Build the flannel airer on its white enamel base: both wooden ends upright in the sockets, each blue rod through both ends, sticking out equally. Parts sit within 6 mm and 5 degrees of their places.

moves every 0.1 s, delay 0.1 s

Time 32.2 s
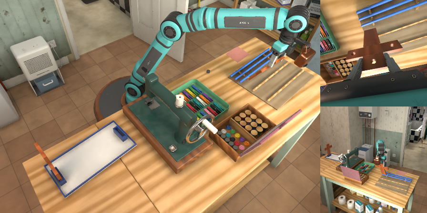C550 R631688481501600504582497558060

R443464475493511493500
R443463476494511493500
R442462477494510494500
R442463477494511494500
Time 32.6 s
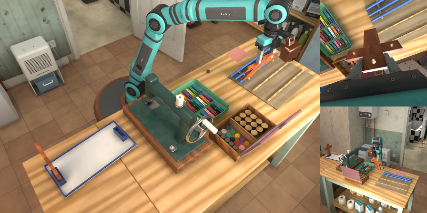C550 R612677472509599495588494547060

R442463477494511495500
R442463478495511495500
R442463478495511496500
R442463478496512496500
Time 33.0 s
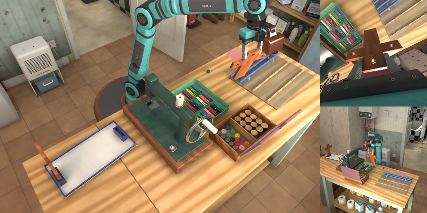C550 R593664464515598488593491536060

R441464478496512496500
R441464478496513497500
R440465478496513497500
R440466478497513498500
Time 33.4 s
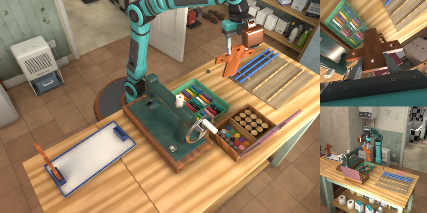C550 R573652457517597481597488522060

R439467479497513498500
R439468479497513499500
R438470479497514499500
R437472478498514500500
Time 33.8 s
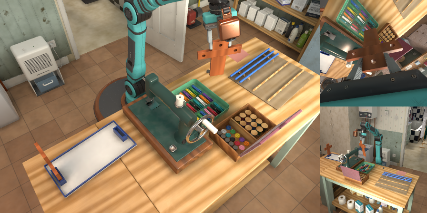C550 R553642449516596475599486508060

R436473478498515500500
R435475478498515501500
R434477478498516501500
R433480478499516502500
